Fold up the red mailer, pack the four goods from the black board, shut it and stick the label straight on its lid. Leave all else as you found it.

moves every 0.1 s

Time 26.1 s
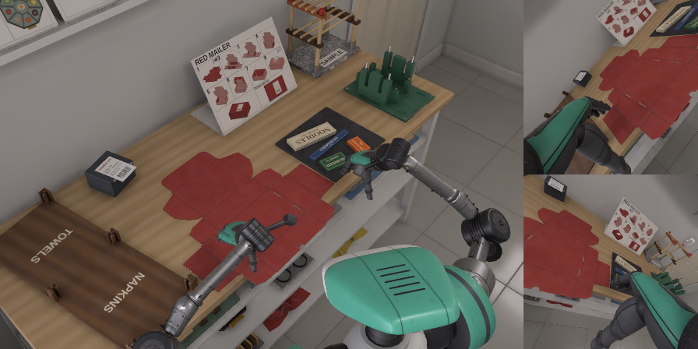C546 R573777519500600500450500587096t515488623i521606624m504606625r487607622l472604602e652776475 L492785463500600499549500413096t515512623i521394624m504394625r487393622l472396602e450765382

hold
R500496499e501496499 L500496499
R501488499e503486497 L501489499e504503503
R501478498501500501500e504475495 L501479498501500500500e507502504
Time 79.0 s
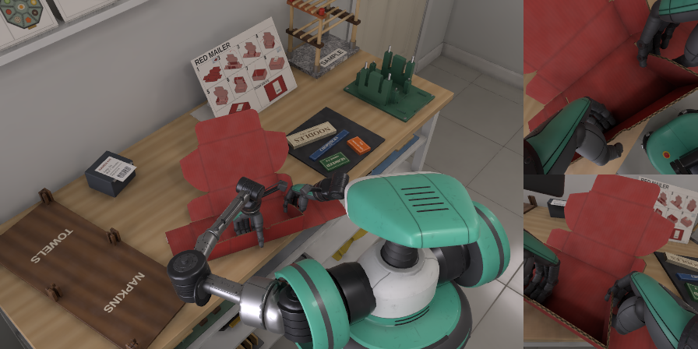C546 R526822528465591477453503588014t509533624i522563626m504560625r488562622l472564609e638790495 L502823502521585451534447423034t515481624i520433625m504432624r488433621l472431609e463762429

R482504488489498495500t518501501i499497499 Li501498500m500498501r500500501l500501500
R484503487489498495500t510500501i499499500e479496507 Lr500503500l500503500
R490502489493499497500
R498501496t503499501i500501500
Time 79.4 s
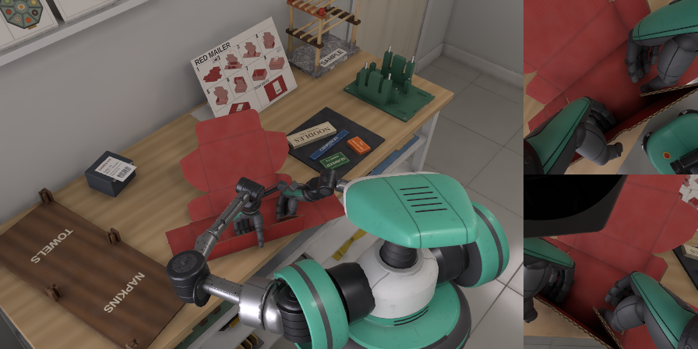C546 R521822523470589466451517586013t523533625i520561625m504561625r488561621l472564609e630789497 L502823502521585451534447422033t515480624i521432625m504432624r488435621l472433610e462762429

R508499506504501502500t500499500
R516498515510503505500r499501500
R519498514512504506500t497498500
R517499508510504505500t496498500
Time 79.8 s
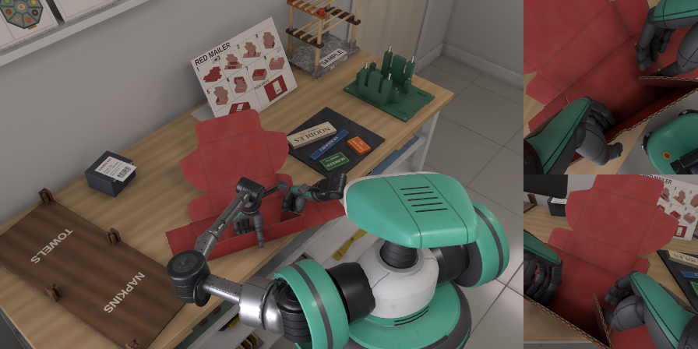C546 R527822528464591479454503589014t521533624i521562625m504561625r487562621l472564609e637789496 L502823502521585451534447422033t515480624i521432625m504432624r488435621l472433610e462762429

R515499505509504505500t495498500
R516499504509503505500t495499500
R523497504510497505500t495499500
R529494505510492504500t497496500i500503500m500504500r501503500l500503500
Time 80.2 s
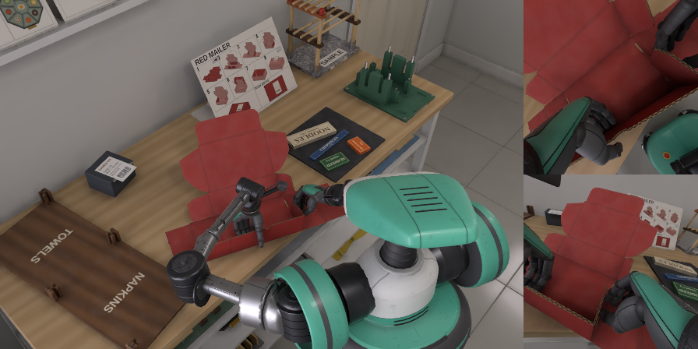C546 R535821530457590491454487588015t515532624i521562625m504561625r487562621l472564609e648790492 L502823502521585451534447422033t515480624i521432625m504432624r488435621l472433610e462762429

R528494507508487500500t499491500i500509500m500509500r501509500l500509500
R522495508506485495500t500486500i500514500m500514500r501510500l500512500
R518495510506483492500i500512500m500512500r500511500l500512500
R518495509506483492500r500508500
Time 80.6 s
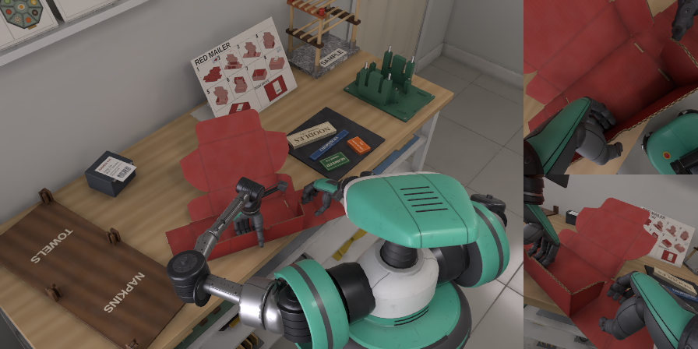C546 R545818533466594492435483574042t515519624i521575625m504575625r488574621l472577609e658781493 L502823502521585451534447422033t515480624i521432625m504432624r488435621l472433610e462762429

R519495509506483492500
R519495508506484492500
R519495509507484492500
R519495508507483492500
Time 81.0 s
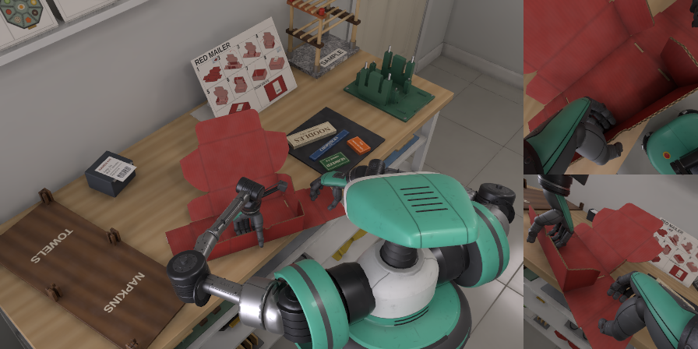C546 R553817536478597495418484555045t515517624i521576625m504577625r488577621l472579609e663773496 L502823502521585451534447422033t515480624i521432625m504432624r488435621l472433610e462762429

R518495508506483492500
R518496508506483492500
R518496508506483492500
R518496508506484493500
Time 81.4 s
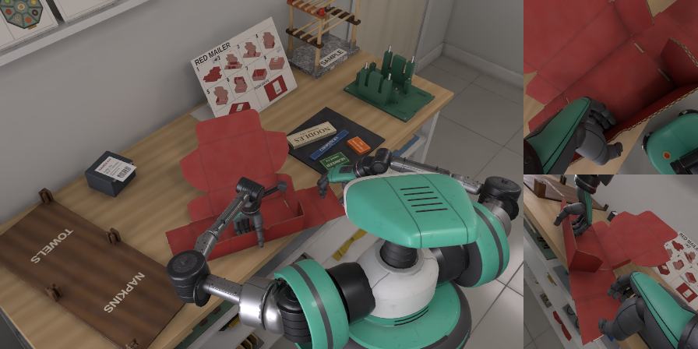C546 R561815539490599500406491532045t515517624i521576625m504577625r488577621l472579609e665768497 L502823502521585451534447422033t515480624i521432625m504432624r488435621l472433610e462762429

R514498507504486500500
R510501507502488508500
R509503507500489513500
R508503507500489514500
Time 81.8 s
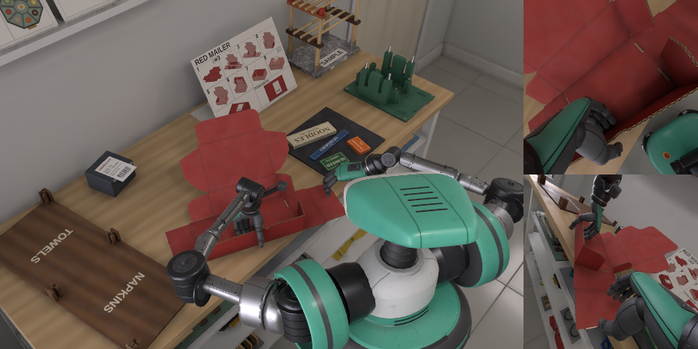C546 R566815542478598500403478514045t515517624i521576625m504577625r488577621l472579609e668767494 L502823502521585451534447422033t515480624i521432625m504432624r488435621l472433610e462762429

R508503507500489514500
R507504507500489513500
R507504507500489513500
R506503507500489514500e494513498
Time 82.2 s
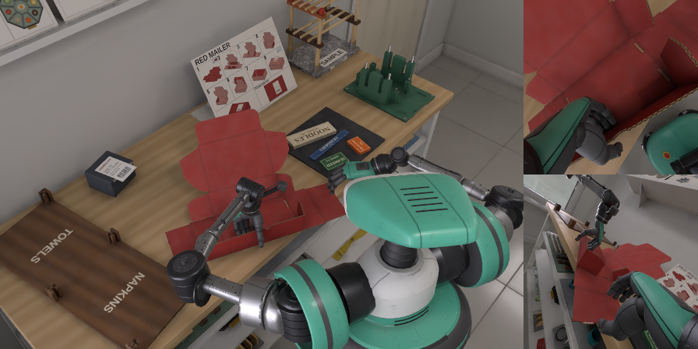C546 R568816544462593496407462501045t515517624i521576625m504577625r488577621l472579609e668772492 L502823502521585451534447422033t515480624i521432625m504432624r488435621l472433610e462762429

R507503507500489514500 Le500498501
R507504507500489513500
R506504507500489513500
R506504506500490513500
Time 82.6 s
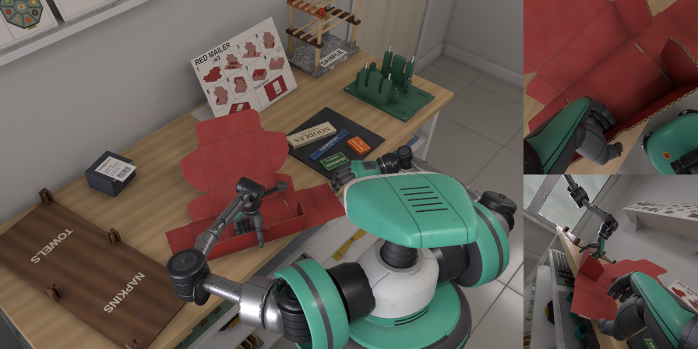C546 R570816547444582488420442485045t515517624i521576625m504577625r488577621l472579609e663778492 L502823502521585451534447422033t515480624i521432625m504432624r488435621l472433610e462761429

R503502504500494508500
R501501502
R500500501500499500500
hold
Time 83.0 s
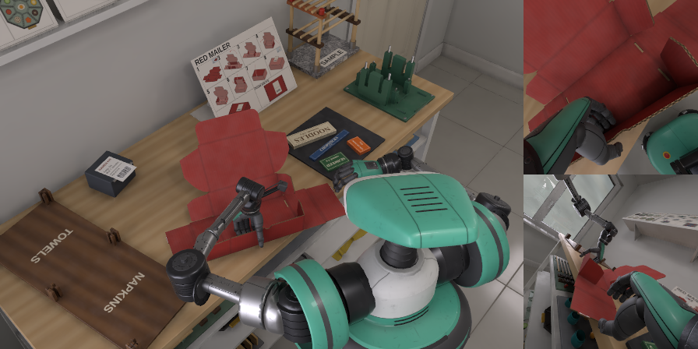C546 R571817548440579486423438482045t515517624i521576625m504577625r488577621l472579609e660780493 L502823502521585451534447422033t515480624i521432625m504432624r488435621l472433610e462761429

hold
R494520496
R487535492500501500500
R473529486
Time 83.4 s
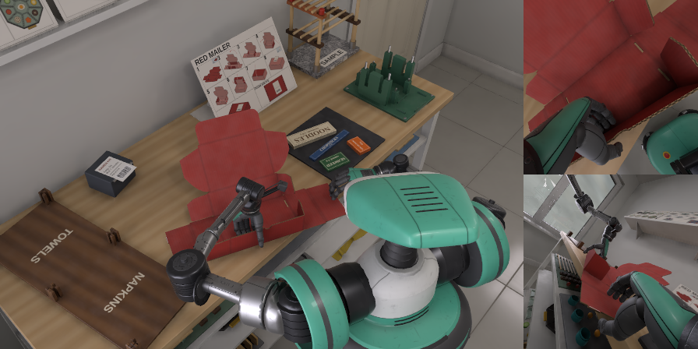C546 R567825545440579486423438483045t515517624i521576625m504577625r488577621l472579609e657783492 L502823502521585451534447422033t515480624i521432625m504432624r488435621l472433610e462761429

R464507485
R471486488501500497500e499495505
R484471495502500494500
R490459497502500494500
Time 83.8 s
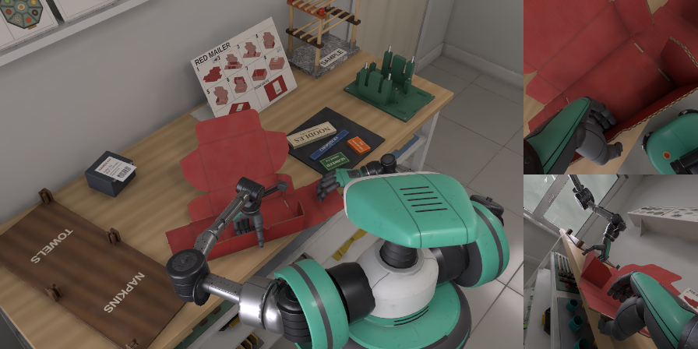C546 R557819541444582487420443482045t515516624i521576625m504577625r488577621l472579609e656783493 L502823502521585451534447422033t515480624i521432625m504432624r488435621l472433610e462761430

R486454495501500495500
R480454493501500496500
R475458490e497484511
R472465488500500499500
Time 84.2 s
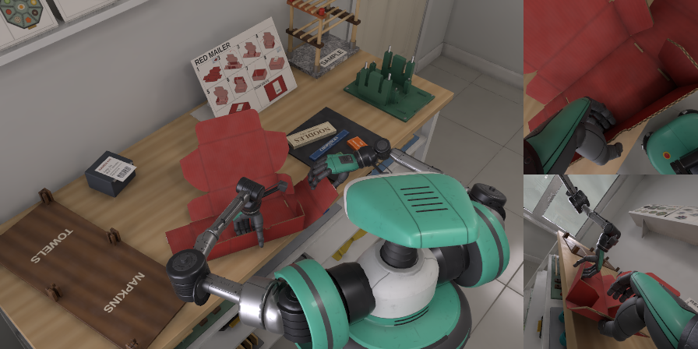C546 R549801538448585488417447481046t514515624i521576625m504577625r488577621l472579609e657776497 L502823502521585451534447422034t515480624i521432625m504432624r488435621l472433610e462761429

R470470488t501502500
R471478488
R477485491
R499500501500500502500t501503500
